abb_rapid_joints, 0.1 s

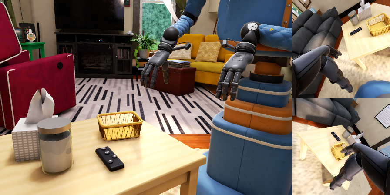R joints -34 35 1 122 11 -42 26, 296 -346 178, -1 0 -100, 100 0 -1, 96, tips 17 -13 122, 29 106 123, 6 107 125, -18 107 121. L joints 19 7 -79 105 -23 -93 77, 291 -50 193, -3 0 -100, -100 0 3, 96, tips 17 13 122, 29 -106 123, 6 -107 125, -18 -107 121. Torso joints 293. Camera 1032 199 368, -74 -61 -27, -64 76 3
T_ROB_R: MoveAbsJ [-33.7,34.9,0.6,121.9,11.0,-41.8,26.0], vmax, fine, tool0;
T_ROB_R: g_MoveTo 96.0;
T_ROB_R: Set_thumb [16.8,-12.7,121.9];
T_ROB_R: Set_index [29.1,106.0,123.5];
T_ROB_R: Set_middle [5.6,107.0,124.6];
T_ROB_R: Set_ring [-18.0,106.8,121.1];
T_ROB_L: MoveAbsJ [18.6,7.0,-78.8,104.7,-22.8,-92.6,76.7], vmax, fine, tool0;
T_ROB_L: g_MoveTo 96.0;
T_ROB_L: Set_thumb [16.9,12.6,122.0];
T_ROB_L: Set_index [29.1,-106.0,123.5];
T_ROB_L: Set_middle [5.6,-106.9,124.6];
T_ROB_L: Set_ring [-18.0,-107.0,121.0];
Set_torso [292.8];

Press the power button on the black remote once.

T_ROB_R: MoveAbsJ [-34.8,34.4,2.1,123.5,11.2,-41.6,25.2], vmax, fine, tool0;
T_ROB_L: MoveAbsJ [18.6,7.0,-78.7,105.5,-22.9,-93.3,76.3], vmax, fine, tool0;
Set_torso [268.6];
